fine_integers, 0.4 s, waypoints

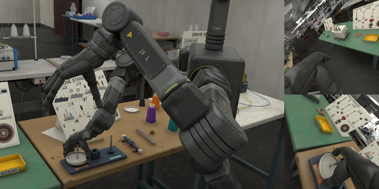R 478 12 43, 2 -6 -100, 99 -16 3, 84, tips 15 -4 124, 24 95 125, 6 96 125, -10 43 56, -22 42 51. L 333 433 452, 0 -1 -100, -96 -29 1, 96, tips 15 12 123, 21 -106 124, 4 -106 125, -13 -107 122, -28 -104 102. Base. Camera 93 1070 711, 12 -94 -32, -99 -15 7
47784,1195,4328,23516,19941,-375,8431,1485,-371,12419,2355,9511,12508,634,9609,12530,-1037,4292,5580,-2188,4185,5080,33252,43311,45193,25212,-18602,18,9600,1502,1198,12309,2110,-10565,12424,401,-10619,12530,-1255,-10691,12154,-2815,-10436,10223,0,0,0

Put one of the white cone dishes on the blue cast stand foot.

47784,1241,4185,23520,19942,-362,6907,1623,585,12517,2292,8667,12607,634,9410,12533,-1013,4239,5598,-2119,4100,5134,33246,43301,45198,25210,-18606,22,9600,1501,1197,12309,2110,-10565,12424,401,-10619,12530,-1256,-10691,12154,-2815,-10436,10223,-12,-5,2
